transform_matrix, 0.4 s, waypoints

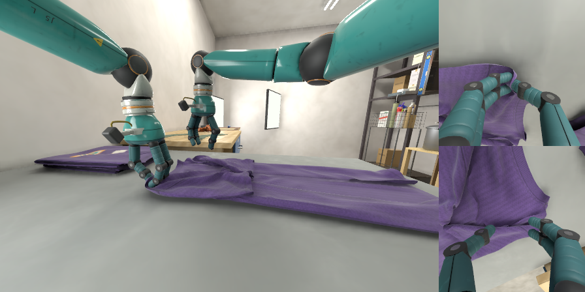R 628 -222 93, 8 -1 -100, 93 35 7, 56, tips 0 -37 146, 12 36 147, -12 36 147. L 533 -57 31, 2 -9 -100, 69 72 -5, 0, tips 0 5 142, 12 -7 144, -12 -7 144. Base. Head -28 10. Camera 178 -44 167, 87 -46 -17, -47 -88 0
right matrix: -0.350 0.933 0.078 0.628 0.936 0.352 -0.008 -0.222 -0.035 0.070 -0.997 0.093; gripper: 0.056; thumb: 0.000 -0.037 0.146; index: 0.012 0.036 0.147; middle: -0.012 0.036 0.147
left matrix: -0.725 0.689 0.017 0.533 0.685 0.723 -0.085 -0.057 -0.071 -0.050 -0.996 0.031; gripper: 0.000; thumb: 0.000 0.005 0.142; index: 0.012 -0.007 0.144; middle: -0.012 -0.007 0.144
base: 0.000 0.000 0.000
head: -0.489 0.176

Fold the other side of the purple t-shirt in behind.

right matrix: -0.508 0.855 0.104 0.671 0.860 0.511 -0.005 -0.222 -0.057 0.087 -0.995 0.094
left thumb: 0.000 -0.018 0.127; index: 0.012 0.013 0.134; middle: -0.012 0.013 0.134
head: -0.487 0.176
